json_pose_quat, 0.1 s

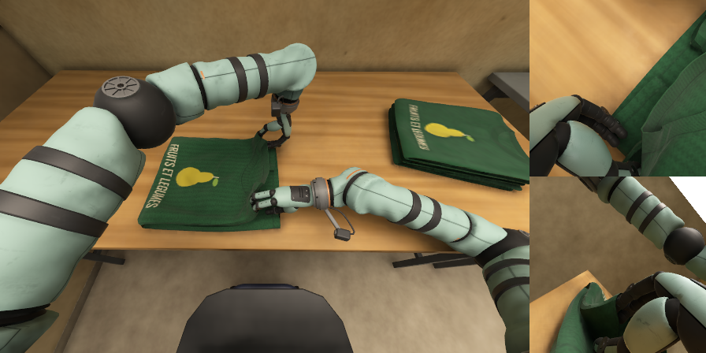R 364 5 50, 0 64 -77, 0 77 64, 27, tips 13 20 104, 18 59 105, 3 60 105. L 573 0 49, 0 72 -69, 0 69 72, 28, tips 12 -19 104, 18 -60 105, 4 -60 105. Base. Head 0 42. Camera 217 -1 426, 53 0 -85, 0 -100 0
{"right": {"position": [0.364, 0.005, 0.050], "rotation": [0.002, -0.001, 0.939, 0.343], "gripper": 0.027, "thumb": [0.013, 0.020, 0.104], "index": [0.018, 0.059, 0.105], "middle": [0.003, 0.060, 0.105]}, "left": {"position": [0.573, 0.000, 0.049], "rotation": [0.002, 0.000, 0.920, 0.392], "gripper": 0.028, "thumb": [0.012, -0.019, 0.104], "index": [0.018, -0.060, 0.105], "middle": [0.004, -0.060, 0.105]}, "base": [0.000, 0.000, 0.000], "head": [0.001, 0.733]}

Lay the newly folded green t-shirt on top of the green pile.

{"right": {"position": [0.364, 0.005, 0.049], "rotation": [0.002, -0.001, 0.939, 0.344], "gripper": 0.030, "thumb": [0.013, 0.018, 0.105], "index": [0.018, 0.060, 0.105], "middle": [0.003, 0.061, 0.105]}, "left": {"gripper": 0.030, "thumb": [0.013, -0.018, 0.104], "index": [0.018, -0.061, 0.105], "middle": [0.004, -0.061, 0.105]}, "head": [0.000, 0.731]}
